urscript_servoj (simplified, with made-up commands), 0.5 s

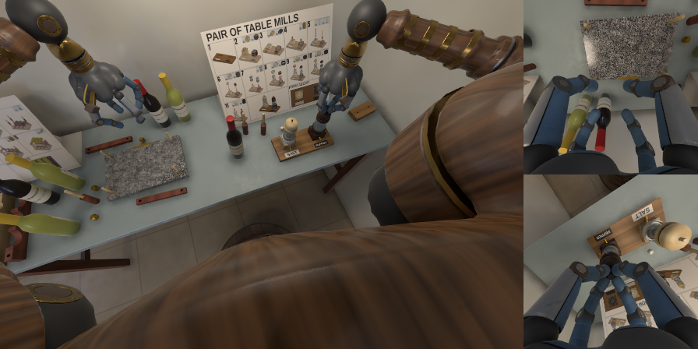R joints 85 85 -92 130 84 -92 27, 485 -422 1057, 0 0 -100, 95 30 0, 12, tips 0 -15 178, 16 0 178, 0 16 179, -16 0 178. L joints 53 83 -84 109 85 -98 7, 651 251 1099, 0 0 -100, -66 75 0, 68, tips 0 44 179, 44 0 179, 0 -44 179, -44 0 179. Torso joints 401. Base. Camera 91 -21 1621, 36 -13 -92, -34 -94 0
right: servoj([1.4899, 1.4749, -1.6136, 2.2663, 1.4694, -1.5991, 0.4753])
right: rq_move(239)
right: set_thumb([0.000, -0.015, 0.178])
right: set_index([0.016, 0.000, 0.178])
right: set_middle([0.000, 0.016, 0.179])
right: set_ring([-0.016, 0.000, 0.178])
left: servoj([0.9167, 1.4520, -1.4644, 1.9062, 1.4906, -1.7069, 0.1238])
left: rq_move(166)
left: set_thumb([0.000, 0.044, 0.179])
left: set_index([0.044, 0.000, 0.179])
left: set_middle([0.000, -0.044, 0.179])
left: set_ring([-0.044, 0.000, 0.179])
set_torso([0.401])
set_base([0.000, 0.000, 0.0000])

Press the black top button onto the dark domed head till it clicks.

right: servoj([1.4925, 1.4681, -1.6242, 2.2654, 1.4572, -1.5952, 0.4727])
right: rq_move(254)
right: set_thumb([0.000, 0.005, 0.165])
right: set_index([-0.013, 0.000, 0.159])
right: set_middle([0.001, -0.014, 0.158])
right: set_ring([0.013, 0.000, 0.158])
left: set_ring([-0.045, 0.000, 0.179])
set_base([0.000, 0.000, 0.0002])
